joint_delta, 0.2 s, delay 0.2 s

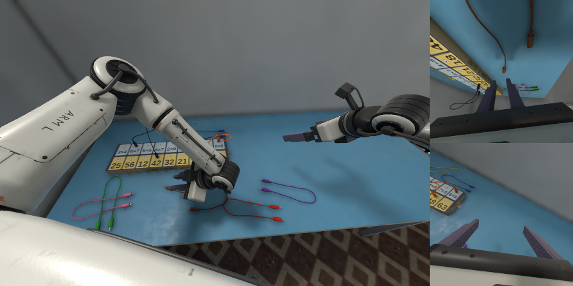R joints 80 56 -81 109 -119 58 -158, 594 -201 228, 61 24 -76, 54 -82 18, 128. L joints 94 8 -130 107 84 -98 22, 354 224 83, 8 73 -68, -97 -10 -22, 28. Torso joints 370. Base. Head 14 48. Camera 146 19 587, 65 16 -74, 24 -97 0

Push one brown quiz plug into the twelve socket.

L439472432432479487338500 B500500500
